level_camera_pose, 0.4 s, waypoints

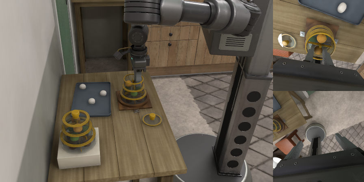R 115 353 1356, 0 100 0, 9 0 100, 110. L 17 592 974, 0 100 0, -15 0 99, 27. Base. Camera 687, 1 55 84, 100 -2 0
R529588589500600500509500600110 L504648494500600500485500599027 B500500500

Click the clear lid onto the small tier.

L504647494500600500485500599030
